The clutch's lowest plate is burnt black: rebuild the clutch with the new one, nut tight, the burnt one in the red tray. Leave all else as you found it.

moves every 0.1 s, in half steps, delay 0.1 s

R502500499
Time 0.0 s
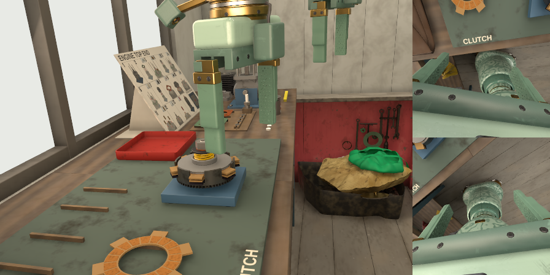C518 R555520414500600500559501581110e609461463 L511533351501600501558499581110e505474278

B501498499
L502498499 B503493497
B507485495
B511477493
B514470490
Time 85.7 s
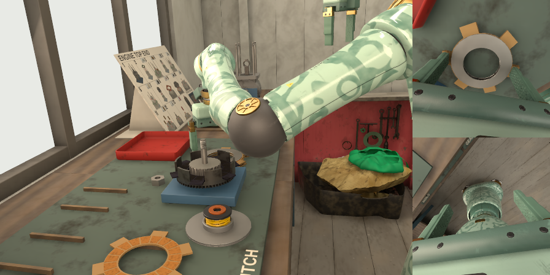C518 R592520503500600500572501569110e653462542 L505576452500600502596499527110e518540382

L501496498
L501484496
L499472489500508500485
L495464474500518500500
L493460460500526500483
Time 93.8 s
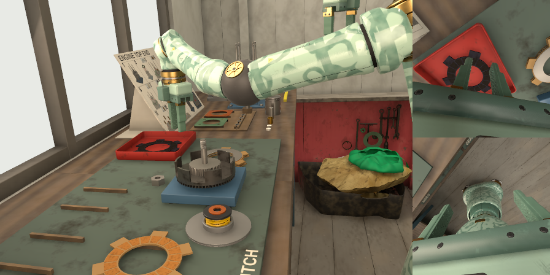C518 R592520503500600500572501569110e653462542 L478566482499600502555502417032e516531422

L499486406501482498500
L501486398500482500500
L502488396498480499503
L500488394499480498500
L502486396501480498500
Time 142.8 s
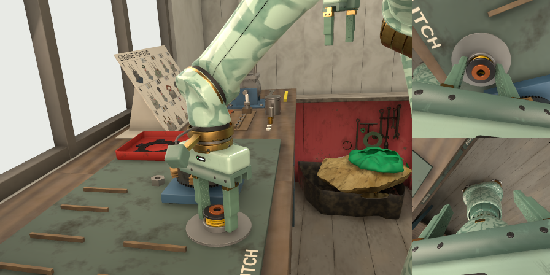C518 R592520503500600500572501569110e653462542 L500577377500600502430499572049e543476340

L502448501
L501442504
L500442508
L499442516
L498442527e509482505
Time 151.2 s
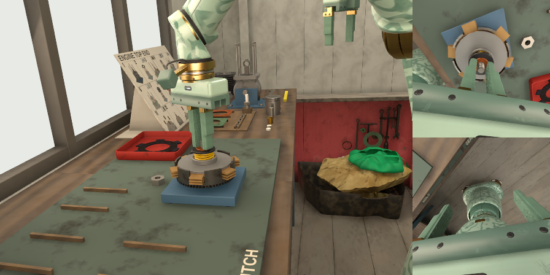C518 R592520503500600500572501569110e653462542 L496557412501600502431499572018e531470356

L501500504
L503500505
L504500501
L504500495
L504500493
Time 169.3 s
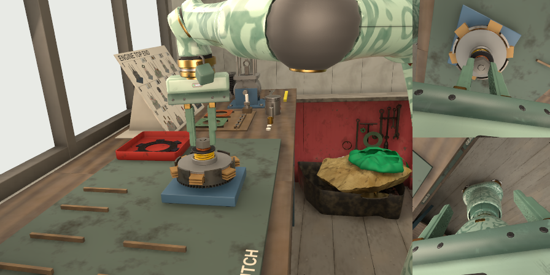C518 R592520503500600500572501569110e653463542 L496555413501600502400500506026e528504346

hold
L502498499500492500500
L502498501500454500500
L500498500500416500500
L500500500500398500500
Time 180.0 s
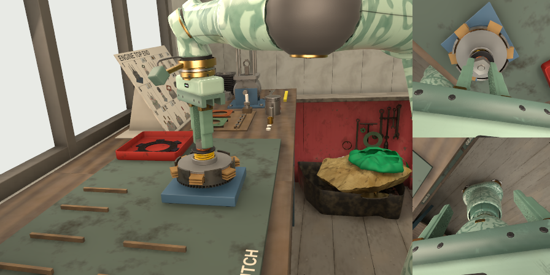C518 R592520503500600500572501569110e653462542 L496556412500600502457499590026e528500346

L500498500500588500500
L500498500500604500500e500506500
L501500498500606500500
L501500498500608500500
L501500498498608499500
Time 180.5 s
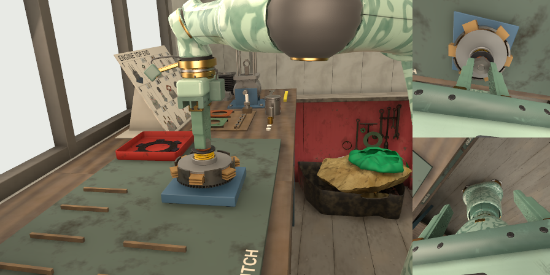C518 R592520503500600500572501569110e653462542 L496556412500600502547498588026e528501346

L500500500498606499500
L500500500498608499500
L501500498498610499500
L501500498498610499500
L501500498498608501500
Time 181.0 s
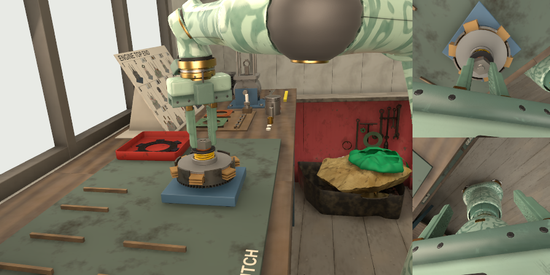C518 R592520503500600500572501569110e653462542 L496556412500600503600499507026e528502346

L501500498498608501500
L501500498498608501500
L501500498498610501500
L501500498498610501500
L500500500498610501500
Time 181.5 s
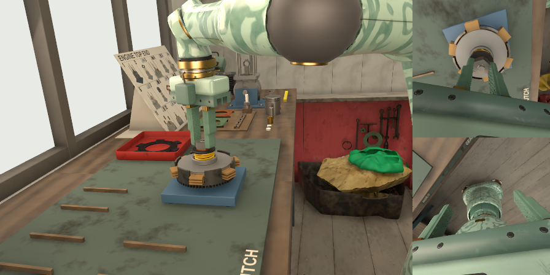C518 R592520503500600500572501569110e653462542 L496556412501600502557501418026e528502346

L500500500499608502500
L501500498500610500500
L501500498500610500500
L501500498500604500500
L501500498499564502500
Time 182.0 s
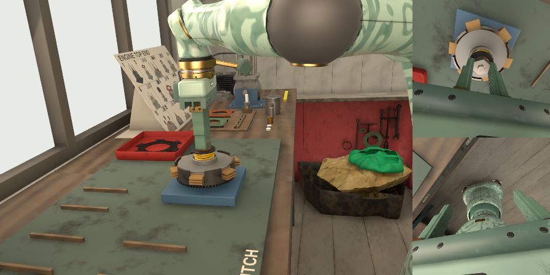C518 R592520503500600500572501569110e653462542 L496556412501600502464502407026e528502346

L502500501499526502500
L502500499498508499500
hold
hold
L501500498500538500500
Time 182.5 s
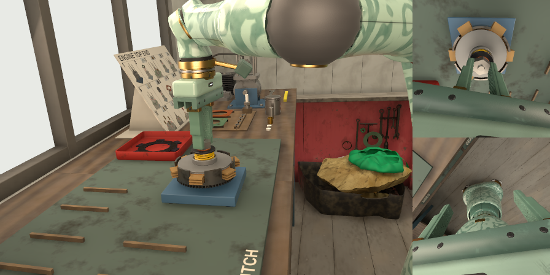C518 R592520503500600500572501569110e653462542 L496556412500600502455502411026e528502346

L501500498500570500500
L501500498498582499500
L501500498498578499500
L501500498500550500500
L501500498500522500500
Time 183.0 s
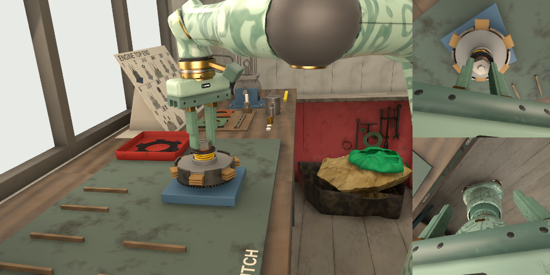C518 R592520503500600500572501569110e653462542 L496556412500600502414502450028e528503346

hold
hold
L500500500500504500522
hold
hold
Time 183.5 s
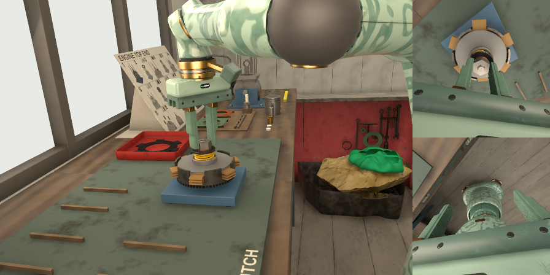C518 R592520503500600500572501569110e653462542 L496556412501600502412501452050e528503346

hold
L502490501
L502480501
L503462497500500500505
L505442489e504496495
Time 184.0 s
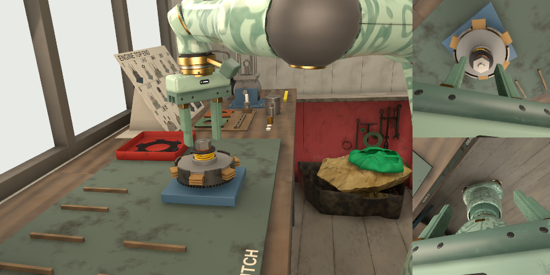C518 R592520503500600500572501569110e653462542 L496552412501600502412501453055e528502346

L512432474500500500523e518478482
L520436454e537458467
L530444442500500500524e554444458
L533448437
L529458444498500499508
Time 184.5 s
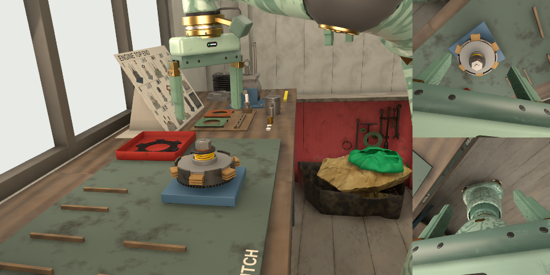C518 R592520503500600500572501569110e653462542 L502535400500600502412501453102e539491337

L520474462
L510488480
L503494490
hold
hold
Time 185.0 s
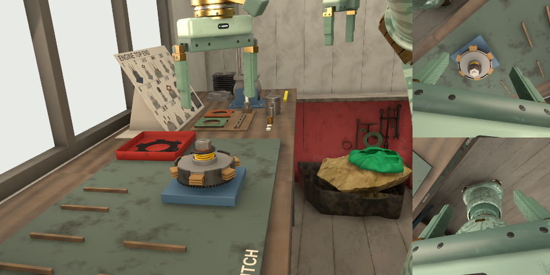C518 R592520503500600500572501569110e653462542 L505532394500600502412501453110e545487334

hold
hold
hold
hold
hold
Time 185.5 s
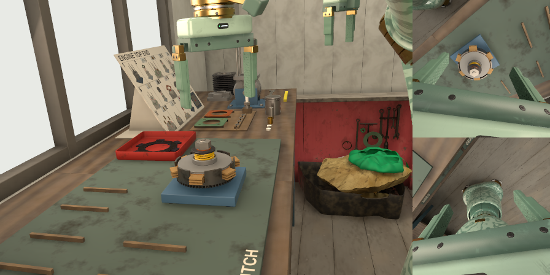C518 R592520503500600500572501569110e653462542 L504532394500600501412501453110e545487334

hold
hold
hold
hold
hold
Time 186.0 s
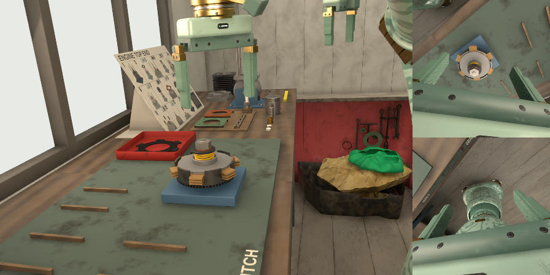C518 R592520503500600500572501569110e653462542 L504532394500600501412501453110e545487334

done
